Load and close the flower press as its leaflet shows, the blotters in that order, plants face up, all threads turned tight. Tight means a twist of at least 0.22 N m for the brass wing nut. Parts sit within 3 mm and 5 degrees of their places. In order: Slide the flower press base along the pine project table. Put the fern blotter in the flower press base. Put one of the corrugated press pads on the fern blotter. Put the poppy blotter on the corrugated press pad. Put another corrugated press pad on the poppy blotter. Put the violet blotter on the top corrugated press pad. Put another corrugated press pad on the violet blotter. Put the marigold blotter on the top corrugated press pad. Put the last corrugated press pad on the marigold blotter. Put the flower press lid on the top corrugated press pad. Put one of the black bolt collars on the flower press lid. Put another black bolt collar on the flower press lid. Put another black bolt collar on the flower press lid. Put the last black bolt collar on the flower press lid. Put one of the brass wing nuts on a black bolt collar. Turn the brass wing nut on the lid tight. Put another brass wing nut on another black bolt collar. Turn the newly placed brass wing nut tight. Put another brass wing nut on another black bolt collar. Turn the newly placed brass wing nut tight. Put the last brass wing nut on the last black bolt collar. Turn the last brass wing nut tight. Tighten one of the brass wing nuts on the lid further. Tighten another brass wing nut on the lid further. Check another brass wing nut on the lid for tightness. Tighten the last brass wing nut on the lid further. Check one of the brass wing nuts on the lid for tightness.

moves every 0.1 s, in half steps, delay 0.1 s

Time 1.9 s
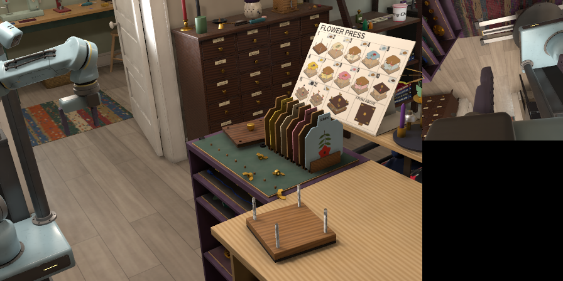C525 R403628572500600501414501448072e325602576

hold
R500498500
R500492500e500492500
R500484500e500482500
R500476500e500474500
R500468500e500466500
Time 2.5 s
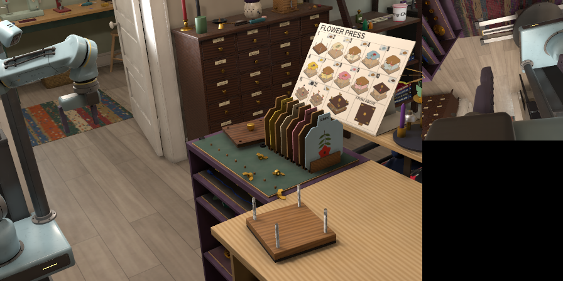C525 R403626572500600501414501449072e325600576

R500460500e500460500
R500454500e502458500
R500448500e504460500
R500450500e502458500
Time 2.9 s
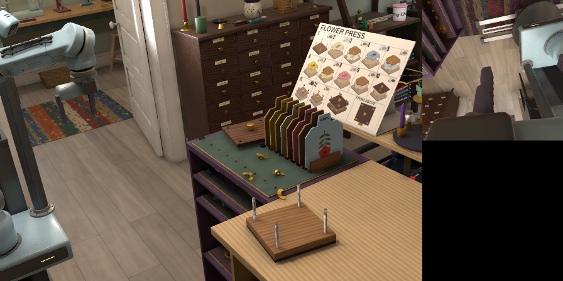C525 R403618572500600501414501449072e325592576

R500456500e502458500
R500460500e500460500
R500458500e500460500
R500462500e500460500
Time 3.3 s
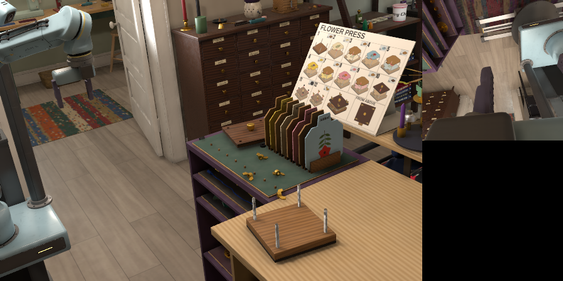C525 R403607572500600501414501449072e325583576

R500460498e500460500
R500462498e500460500
R500462500e500460500
R500464502e500460500
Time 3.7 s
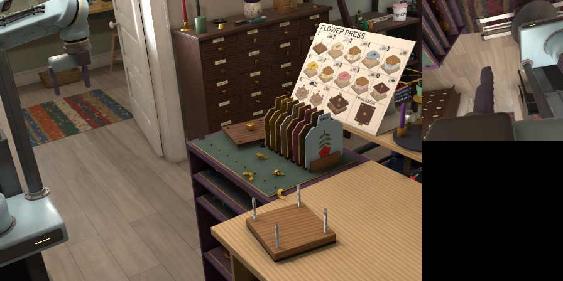C525 R403598572500600501414501449072e325574576

R500458500e500460500
R500458500e500460500
R500462500e500460500
R500464500e500460500
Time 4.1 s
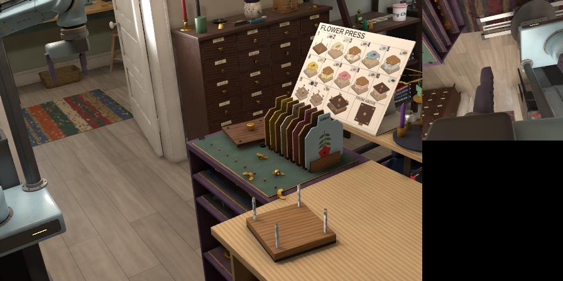C525 R403589572500600501414501449072e325565576

R500458500e500458500
R500458500e500458500
R500460500e500460500
R500462500e500460500
